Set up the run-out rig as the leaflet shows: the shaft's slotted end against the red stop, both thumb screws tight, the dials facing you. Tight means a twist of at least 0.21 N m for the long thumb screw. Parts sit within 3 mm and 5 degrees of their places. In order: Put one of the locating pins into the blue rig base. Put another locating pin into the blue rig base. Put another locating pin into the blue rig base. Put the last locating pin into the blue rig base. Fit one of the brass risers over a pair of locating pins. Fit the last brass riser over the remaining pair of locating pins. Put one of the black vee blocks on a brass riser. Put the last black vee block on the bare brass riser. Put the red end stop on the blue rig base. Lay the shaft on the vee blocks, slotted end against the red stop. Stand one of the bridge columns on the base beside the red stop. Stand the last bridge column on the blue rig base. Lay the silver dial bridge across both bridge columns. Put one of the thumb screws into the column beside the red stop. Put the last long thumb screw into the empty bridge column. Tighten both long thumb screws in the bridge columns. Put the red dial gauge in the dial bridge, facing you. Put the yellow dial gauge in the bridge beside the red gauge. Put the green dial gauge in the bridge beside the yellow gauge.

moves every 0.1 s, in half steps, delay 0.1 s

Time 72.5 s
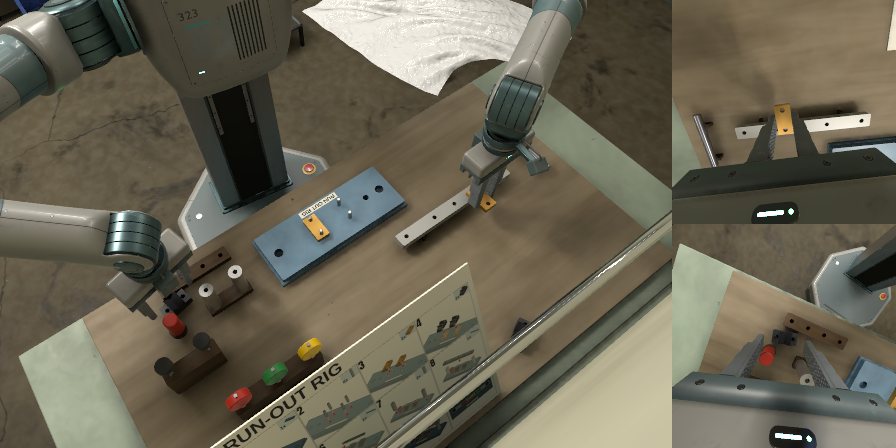C560 R421728342487599510563500578074e350633340 L562729393500600500421500438027e598657469

L376488500
L375490502501502503500
L375488502
L375488502501502503500
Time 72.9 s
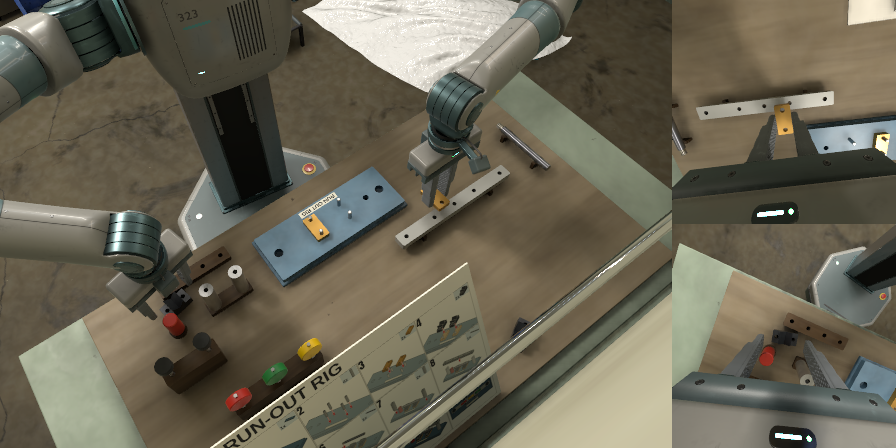C560 R421728342487599510563500578074e350633340 L540727393500600500420500439027e594656455

L377490502
L378490500500502500500e452490402
L382490502e445488402
L392490502499502502500e446490413
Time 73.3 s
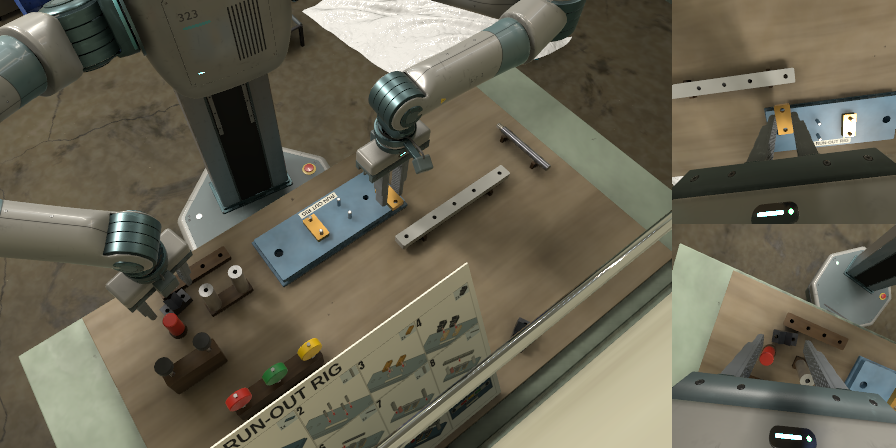C560 R421728342487599510563500578074e350633340 L517725393500600500420500440027e586654438

L408494501499502502500
L437508502
L463520503
L484526502
